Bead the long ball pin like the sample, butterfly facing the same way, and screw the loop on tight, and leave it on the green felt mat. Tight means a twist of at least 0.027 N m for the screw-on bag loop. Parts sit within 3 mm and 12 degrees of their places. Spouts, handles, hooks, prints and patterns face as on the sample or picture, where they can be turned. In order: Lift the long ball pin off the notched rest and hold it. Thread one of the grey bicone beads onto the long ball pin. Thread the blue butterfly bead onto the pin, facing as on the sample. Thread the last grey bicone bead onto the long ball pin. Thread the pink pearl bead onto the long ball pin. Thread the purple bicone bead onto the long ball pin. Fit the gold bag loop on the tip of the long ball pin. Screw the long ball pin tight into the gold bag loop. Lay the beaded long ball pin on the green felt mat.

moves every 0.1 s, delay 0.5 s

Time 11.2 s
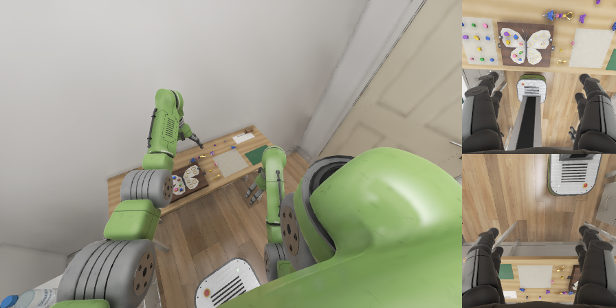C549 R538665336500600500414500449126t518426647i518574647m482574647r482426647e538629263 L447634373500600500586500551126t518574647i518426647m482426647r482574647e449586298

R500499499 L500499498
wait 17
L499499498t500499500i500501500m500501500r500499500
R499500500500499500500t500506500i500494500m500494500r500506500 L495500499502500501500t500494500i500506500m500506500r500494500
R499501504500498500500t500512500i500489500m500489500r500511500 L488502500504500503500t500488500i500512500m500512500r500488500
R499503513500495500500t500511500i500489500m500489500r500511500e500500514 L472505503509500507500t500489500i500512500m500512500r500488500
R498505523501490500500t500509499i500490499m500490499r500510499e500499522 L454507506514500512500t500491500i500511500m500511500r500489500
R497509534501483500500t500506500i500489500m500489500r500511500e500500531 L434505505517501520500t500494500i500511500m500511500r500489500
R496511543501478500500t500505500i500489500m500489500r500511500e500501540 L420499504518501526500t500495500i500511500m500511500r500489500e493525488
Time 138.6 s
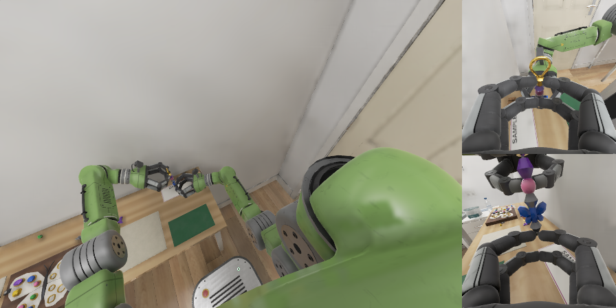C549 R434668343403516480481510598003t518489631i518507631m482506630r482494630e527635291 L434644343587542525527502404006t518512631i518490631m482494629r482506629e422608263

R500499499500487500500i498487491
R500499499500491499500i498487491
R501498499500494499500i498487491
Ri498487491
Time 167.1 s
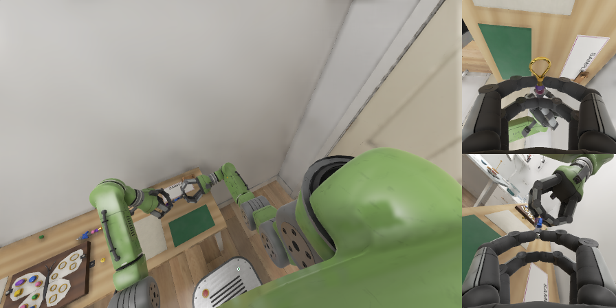C549 R443668331416500446455445570004t518489631i518509631m482506629r482495630e524635300 L431664320538590524447500585006t518512631i518490631m482494629r482506629e441635241

R504495492448500468500
R504493493448500468500
R503492494448500468500
R502492496448500468500
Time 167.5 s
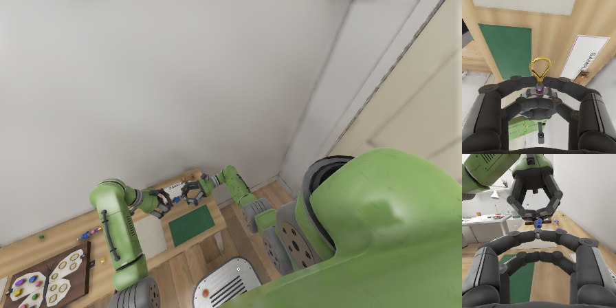C549 R445669328415500447449527581004t518489631i518509631m482506629r482495630e525635298 L431664320538590524447500585006t518512631i518490631m482494629r482506629e441635241

R501490498448500468500
R500490499448500468500
R500491500450500469500
R499493501460500475500
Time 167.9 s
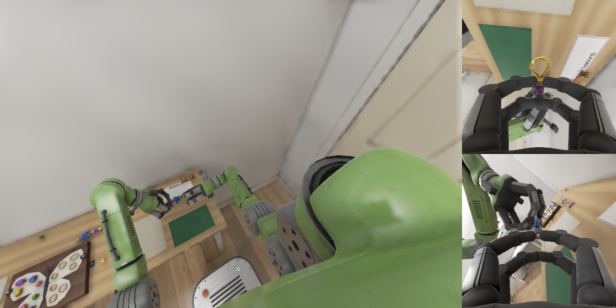C549 R447666326415500447478591535004t518489631i518509631m482506629r482495630e527632295 L431664320538590524447500585006t518512631i518490631m482494629r482506629e441635241

R499494501472500482500
R499497500485500490500e497491506 Le500501501
hold
hold
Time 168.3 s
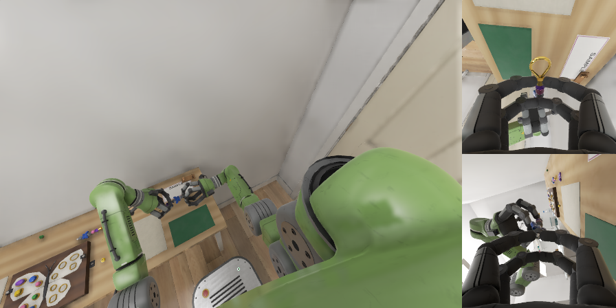C549 R447663326415500447522591464004t518489631i518509631m482506629r482495630e526628296 L431664320538590524447500585006t518512631i518490631m482494629r482506629e441635241

hold
Rt500505497i500493496m500495497r500505497
R501499499t500502499i500498499m500498499r500502499
Rt500499500i500501500m500501500r500499500
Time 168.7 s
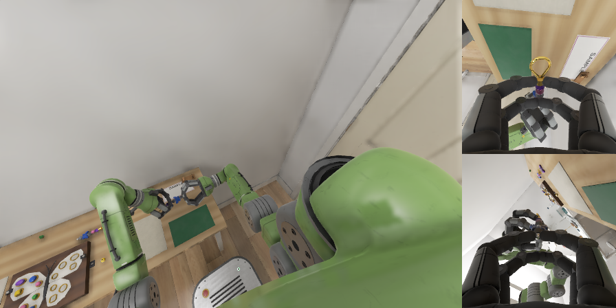C549 R446662326415500447537573442004t518489631i518509631m482506629r482495630e526624297 L431664320538590524447500585006t518512631i518490631m482494629r482506629e441636241

Rt500498500i500501500m500501500r500499500
Rt500498500i500501500m500502500r500498500
Rt500498500i500502500m500502500r500498500
Rt500495500i500506500m500506500r500493500
Rt500493499i500508499m500509500r500489500
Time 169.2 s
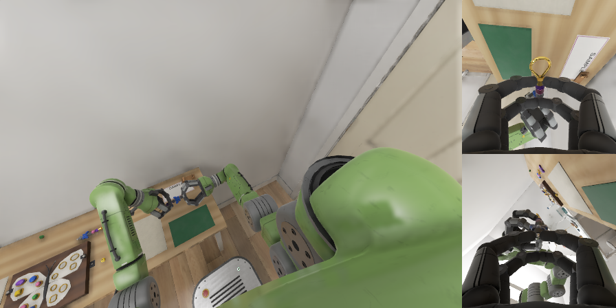C549 R446662326415500447536573443005t518489631i518509631m482507629r482494630e526624297 L431664320538590524447500585006t518512631i518490631m482494629r482506629e441636241

Rt500496500m500508501
Ri500504500m500506501
hold
hold
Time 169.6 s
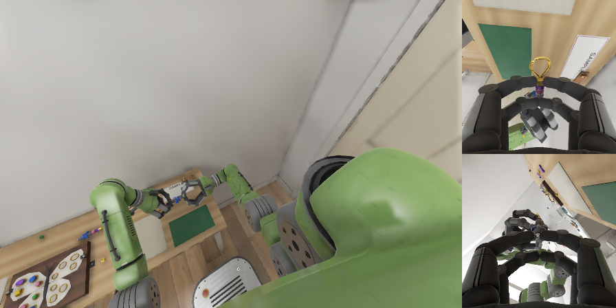C549 R446662326415500447536573443010t518486631i518511631m482509629r482492630e526624297 L431664320538590524447500585006t518512631i518490631m482494629r482506629e441636241

R500500499501500501500
R501501498509500506500
R501502497519500512500
R502504497533500521500
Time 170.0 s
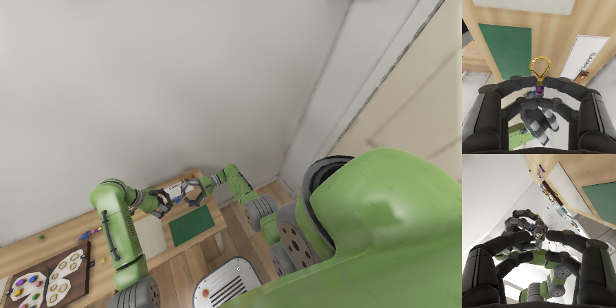C549 R446662326415500447536573443022t518481631i518519631m482518630r482482630e526624297 L431664320538590524447500585006t518512631i518490631m482494629r482506629e441636241

R502507497545500528500
R501508498551500531500
R500509500552500532500
R499508502552500532500
R498507503552500532500
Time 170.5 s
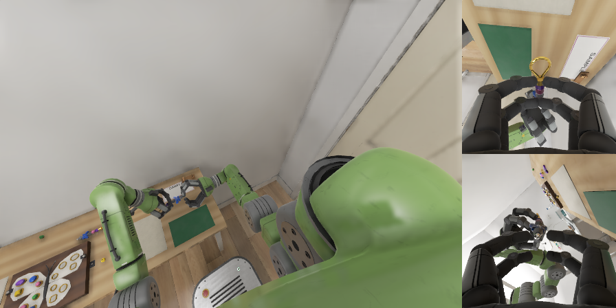C549 R447663326415500447527586457022t518481631i518519631m482519630r482482630e526627296 L431664320538590524447500585006t518512631i518490631m482494629r482506629e441636241

R497506504552500532500
R496505505551499532500e498505504 Le500495500
R496503506552499532500e496506508
R496501507552500533500
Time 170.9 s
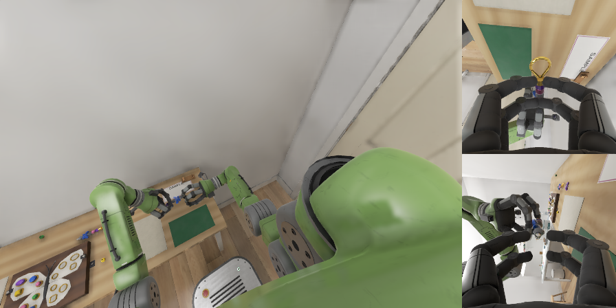C549 R447666326415500447484595526022t518481631i518519631m482519630r482482630e526631296 L431664320538590524447500585006t518512631i518490631m482494629r482506629e441636241

R496499507552500533500
R495496507552500532500
R496495506552500532500
R497493505552500532500
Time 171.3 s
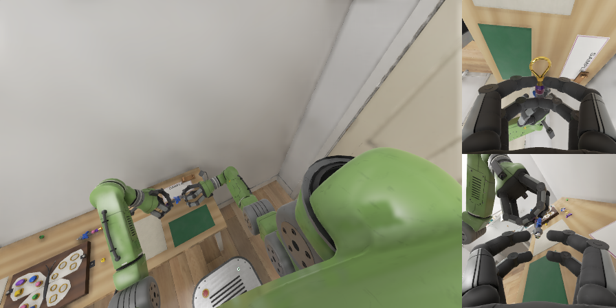C549 R445669328415500447451539578022t518481631i518519631m482519630r482482630e525634298 L431664320538590524447500585006t518512631i518490631m482494629r482506629e441635241

R498492504552500532500
R498491502552500532500
R499491500551500532500
R500490499551500532500
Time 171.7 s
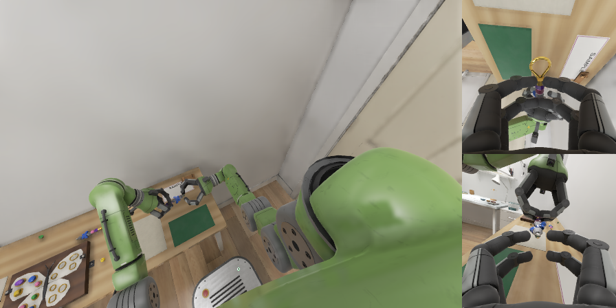C549 R443668331415500447452454575022t518481631i518519631m482519630r482482630e524635300 L431664320537590524447500585006t518512631i518490631m482494629r482506629e441634241

R501490498552500532500
R503491496552500532500
R504492494552499532500
R504494493552499533500
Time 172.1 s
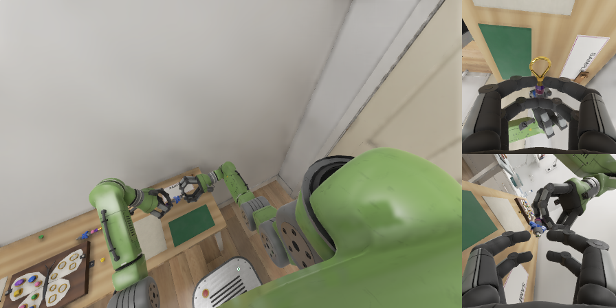C549 R442665333415500447488403519022t518481631i518519631m482519630r482482630e524637300 L431663320538590524447500585006t518512631i518490631m482494629r482506629e441634241

R504495492551500533500
R505497492549500531500
R504498493541500525500
R503499495529500518500
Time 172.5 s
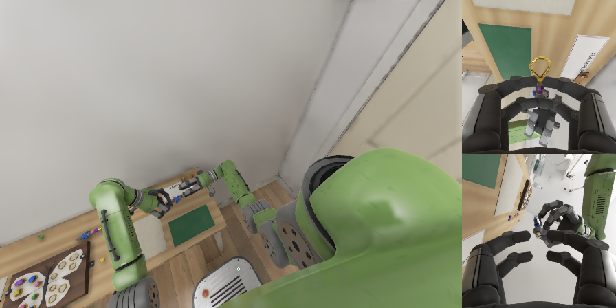C549 R443661332415501447531420449022t518481631i518519631m482519630r482482630e526638297 L431663320538590524447500585006t518512631i518490631m482494629r482506629e441634241

R502500496515500510500
hold
hold
hold
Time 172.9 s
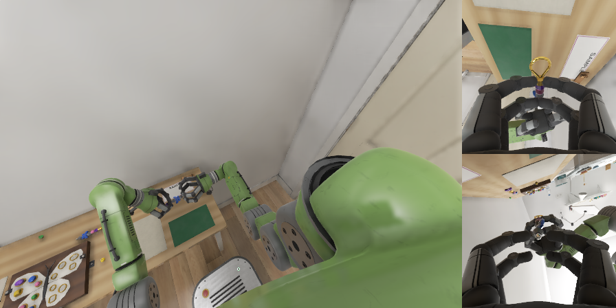C549 R444659329415500447553491416022t518481631i518519631m482519630r482482630e527640293 L431663320538590524447500585006t518512631i518490631m482494629r482506629e441634241

hold
Rt500504500i500497500m500498501r500502501
Rt500506500i500495500m500495501r500504501
Rt500506500i500495500m500495500r500505500
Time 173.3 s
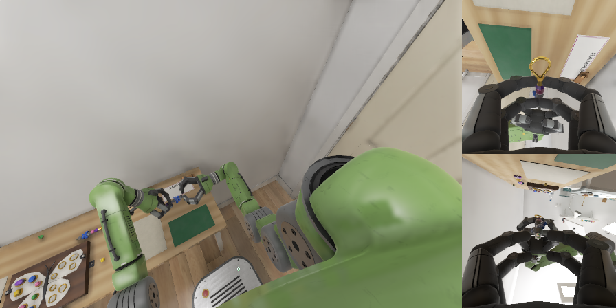C549 R445660328415500447553514416022t518481631i518519631m482519630r482482630e528641293 L431663320538590524447500585006t518512631i518490631m482494629r482506629e441634241

Ri500495500m500494500r500505500
Rt500503500i500495500m500494500r500505500
Rt500503500i500495500m500495500r500505500
Rt500504500i500495500m500494500r500505500
Rt500498500i500500499m500494500r500505500
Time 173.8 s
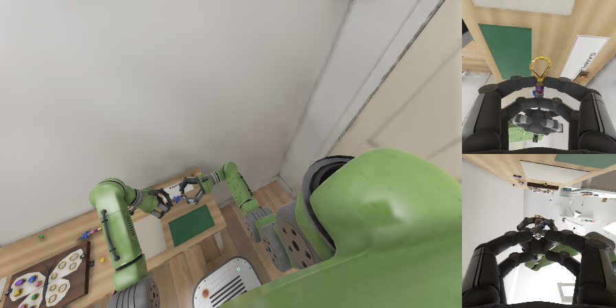C549 R445660328415500447553514416013t518486631i518515631m482515631r482485631e528641293 L431663320538590524447500585006t518512631i518490631m482494629r482506629e441634241

Rt500498499i500500499r500505500
R500499499t500502498i500496498m500498498r500502498
Rt500506497i500492497m500495496r500505496
Rt500508496i500489495m500492494r500507494
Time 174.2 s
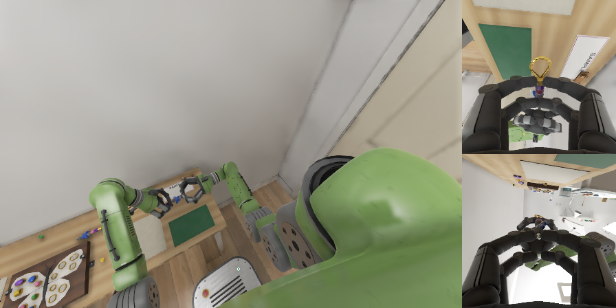C549 R445660328415500447553514416006t518489632i518511631m482509631r482490631e528641293 L431663320538590524447500585006t518512631i518490631m482494629r482506629e441634241

hold
Rr500507496
hold
R501498499
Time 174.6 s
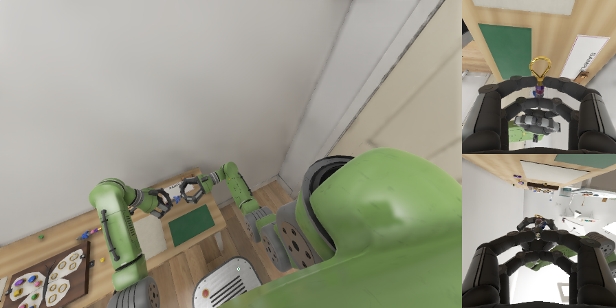C549 R445659328415500447553514416005t518489631i518510631m482506630r482493630e528641293 L431663320538590524447500585006t518512631i518490631m482494629r482506629e441634241

hold
hold
hold
hold
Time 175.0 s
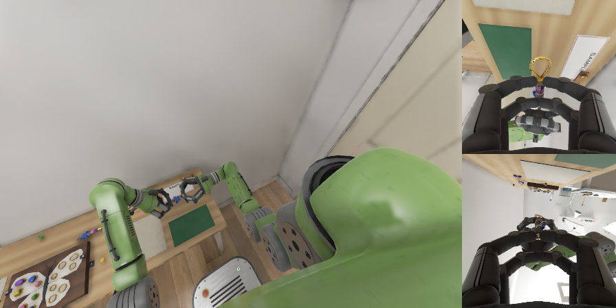C549 R445659328415500447553514416004t518489630i518509630m482505630r482494629e528641293 L431663320538590524447500585006t518512631i518490631m482494629r482506629e441634241

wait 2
R499499501491500494500
R498499503480500487500
R497500505466500479500
R497501505455500472500
R496502506450500469500
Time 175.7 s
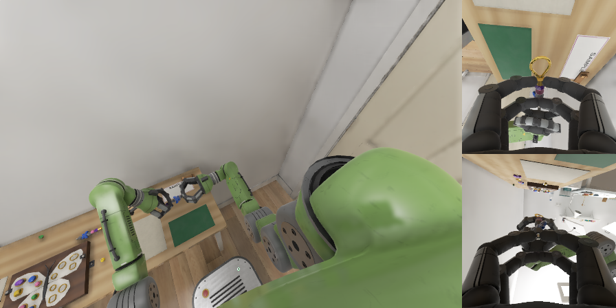C549 R445659328415500447553514416004t518489630i518509631m482505630r482494629e528641293 L431663320538590524447500585006t518512631i518490631m482494629r482506629e441634241

R496504506449500468500
R497506505449500468500
R498507503449500468500
R499508501449500468500
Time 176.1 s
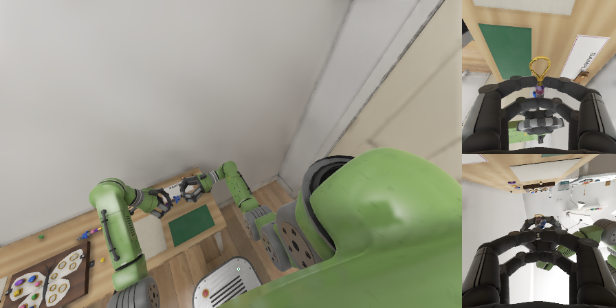C549 R444659330415500447551473419004t518489630i518509631m482505630r482494629e526640295 L431663320538590524447500585006t518512631i518490631m482494629r482506629e441634241

R500509500449500467500
R501508498449500467500
R502507497449500468500
R504507495448501468500
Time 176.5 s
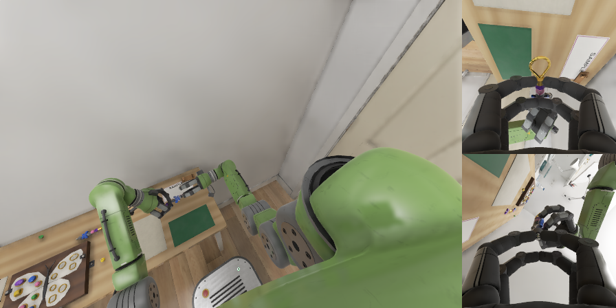C549 R442661333415500447523409465004t518489630i518509631m482505630r482494629e525637299 L431663320538590524447500585006t518512631i518490631m482494629r482506629e441634241

R504506494448501468500
R505505492449500468500
R505503492449500468500
R505501491448500468500
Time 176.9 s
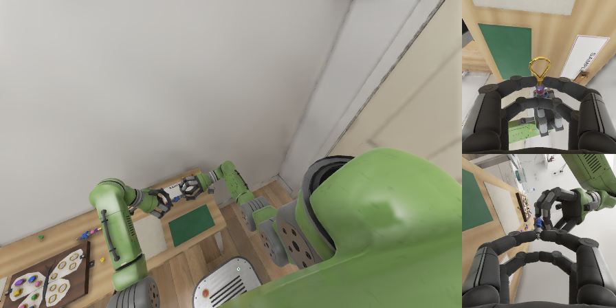C549 R442665333416500446477409535004t518489630i518509631m482505630r482494629e524636300 L431663320538590524447500585006t518512631i518490631m482494629r482506629e441634241

R505499491448500468500
R505497491448500468500
R505495492448500468500 Li499515490
R505493493448500468500e502490497 Le500501501
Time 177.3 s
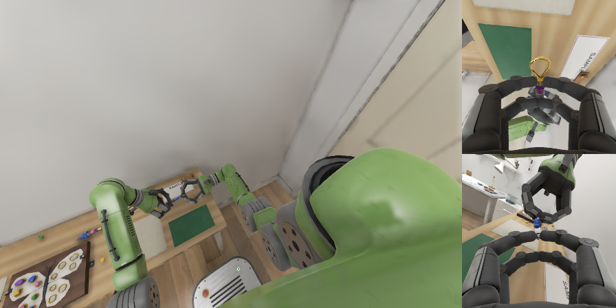C549 R444668330415500447449472581004t518489630i518509631m482505630r482494629e525635299 L431663320538590524447500585006t518512631i518490631m482494629r482506629e441634241

R504492495449500468500
R502491496448500468500
R501491497448500468500
R500490499448500468500
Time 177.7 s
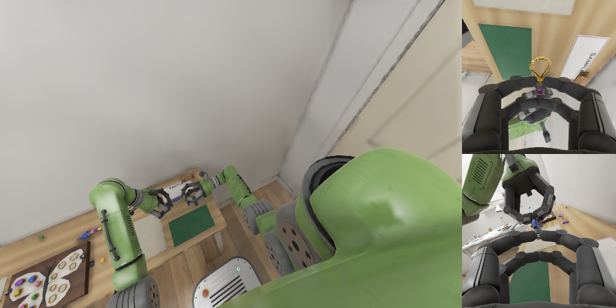C549 R446667327415500447456556570004t518489630i518509631m482505630r482494629e526634296 L431664320538590524447500585006t518512631i518490631m482494629r482506629e441634241

R500490501450500469500
R500493501460500475500
R499495501472500482500
R500497501485500491500
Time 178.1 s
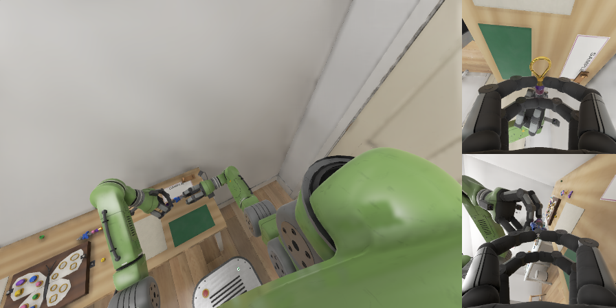C549 R447665326415500447494599510004t518489630i518509631m482505630r482494629e527630295 L431664320538590524447500585006t518512631i518490631m482494629r482506629e441635241

R500498500
hold
R501499499500500500500
hold
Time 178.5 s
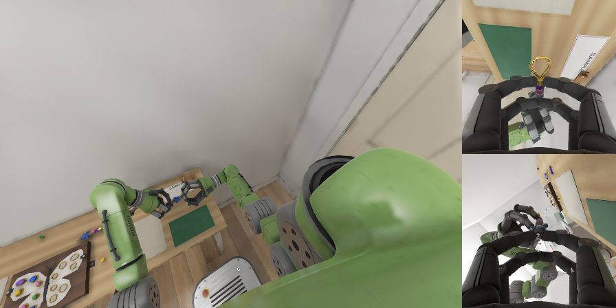C549 R447662326415500447532581450004t518489630i518509631m482505630r482494629e526626296 L431664320538590524447500585006t518512631i518490631m482494629r482506629e441635241

hold
Rt500504498i500493496m500495497r500505498
Rt500501499i500497499m500498499r500502499
Rt500499500i500501500m500501500r500499500
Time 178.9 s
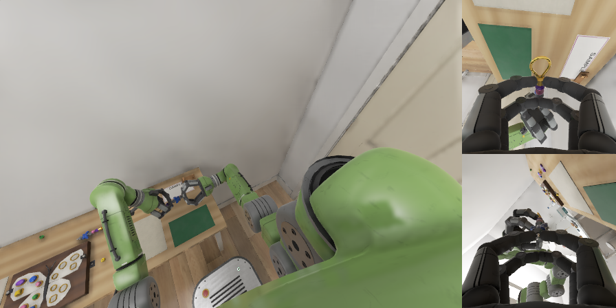C549 R446661326415500447536574443004t518489630i518509631m482505630r482494629e526626297 L431664320538590524447500585006t518512631i518490631m482494629r482506629e441635241

Rm500501500r500499500
Rt500499500i500502500m500502500r500498500
R500500499t500498500i500502500m500502500r500498500
Rt500494500i500506500m500507500r500494500
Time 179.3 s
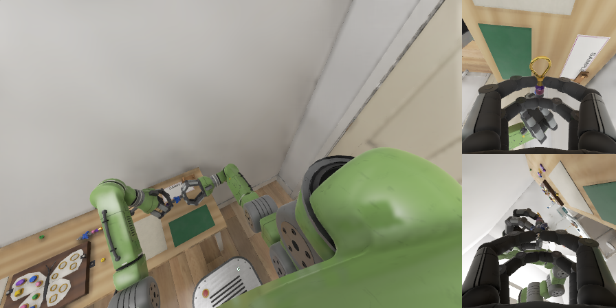C549 R446661326415500447536574443004t518489631i518509631m482505630r482494629e526626297 L431664320538590524447500585006t518512631i518490631m482494629r482506629e441635241

Rt500492499i500508499m500511500r500491500
Rt500496499r500491500
Rt500499500r500494501
hold
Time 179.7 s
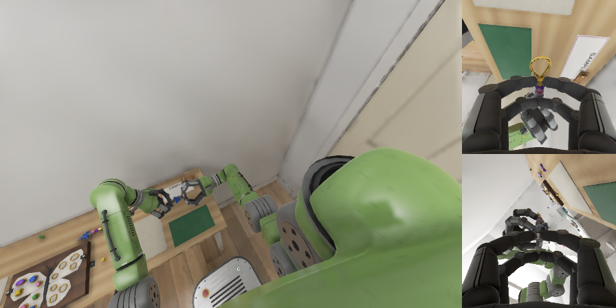C549 R446661326415500447536574443008t518487631i518511631m482507630r482492630e526626297 L431664320538590524447500585006t518512631i518490631m482494629r482506629e441635241

hold
R501499499501500500500
R501500498508500504500
R501502498517500510500
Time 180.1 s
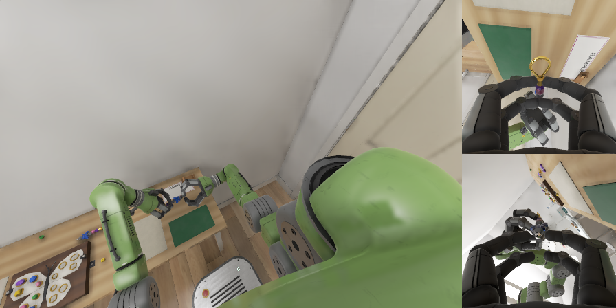C549 R446662326415500447536574443022t518481630i518518630m482517630r482483630e526626297 L431664320538590524447500585006t518512631i518490631m482494629r482506629e441635241

R501504497528500518500
R502505497537500523500
R502507497541500526500
R501507499543500527500
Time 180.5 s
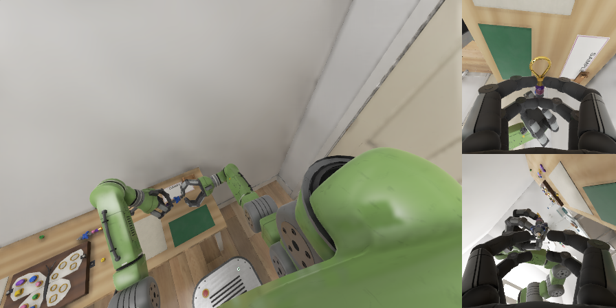C549 R446662326415500447534577446022t518481631i518519630m482518630r482481630e526626296 L431664320538590524447500585006t518512631i518490631m482494629r482506629e441635241

R499507500543500527500
R499506501542500526500
R499505501534500521500
R499503502524500514500
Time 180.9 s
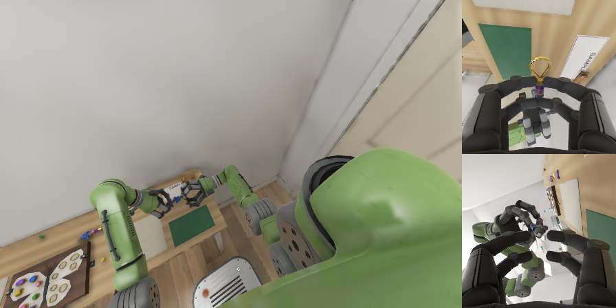C549 R447664325415500447507599489022t518481631i518519630m482518630r482481630e527629295 L431664320538590524447500585006t518512631i518490631m482494629r482506629e441635241

R500501500512500507500
R500499499504500503500
hold
hold
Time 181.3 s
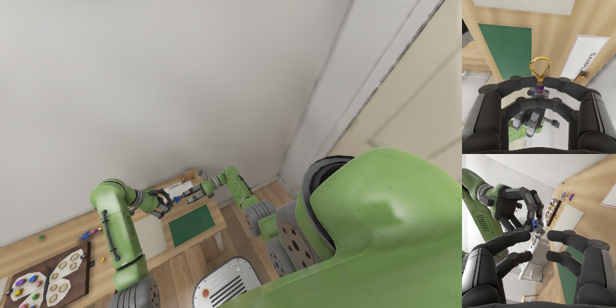C549 R446667326415500447473586544022t518481631i518519630m482519630r482481630e526633296 L431664320538590524447500585006t518512631i518490631m482494629r482506629e441635241

Rt500504499i500498500m500498500r500503500
Rt500506499i500495500m500496500r500505500
Rt500505500
Rt500503500i500495500m500496500r500505500
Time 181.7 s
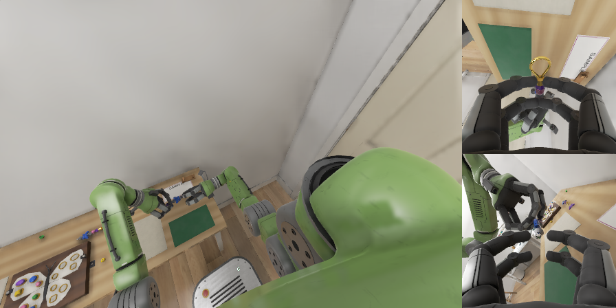C549 R446667326415500447467578552022t518481631i518519630m482519630r482481630e526633296 L431664320538590524447500585006t518512631i518490631m482494629r482506629e441635241

Rt500502500i500495500m500496500r500505500
Rt500503500i500495500m500496500r500505500
Ri500495500m500496500r500505500
Rt500501500i500495500m500496500r500505500
Rt500498500i500501500m500496500r500505500
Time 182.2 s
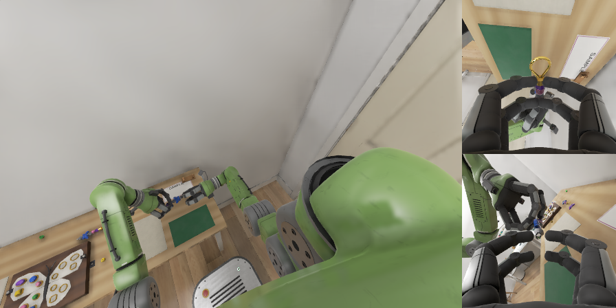C549 R446667326415500447467579552013t518487630i518515630m482515630r482486630e526633296 L431664320538590524447500585006t518512631i518490631m482494629r482506629e441635241

Rm500496501 Li499515490
Rm500495501 Li499515490
Rt500502499i500496498m500498498r500502498 Li499515490
Rt500505498i500492497m500496496r500506496 Li499515490
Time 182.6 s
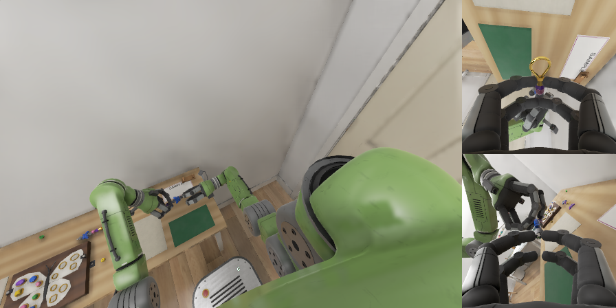C549 R446667326415500447467579552006t518489631i518511631m482511630r482491631e526633296 L431664320538590524447500585006t518512631i518490631m482494629r482506629e441635241

Rt500503500i500498500m500497499r500502499 Lt500490494i499515490
Rt500502500i500499500m500497499r500503499 Li499515490
Rt500504498i500496497m500493497r500506497 Li499515490
Rt500506496i500492494m500490494r500509494 Li499515490
